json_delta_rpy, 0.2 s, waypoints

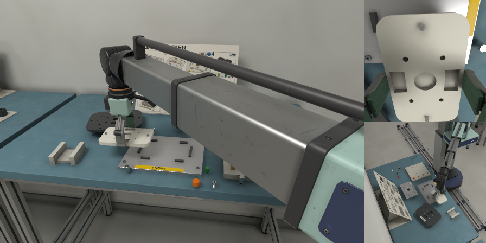R 633 -597 916, 0 0 -100, -5 100 0, 89. Base. Camera 385 -22 1279, 12 -88 -46, -99 -14 0

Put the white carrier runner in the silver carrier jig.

{"arm": {"position": {"x": -63.2, "y": -13.1, "z": -3.0}, "rotation": {"roll": 0.0, "pitch": 0.0, "yaw": -1.1}, "grip": 0.82}, "base": {"forward": -0.2, "left": 0.0, "turn_left": 0.0}}
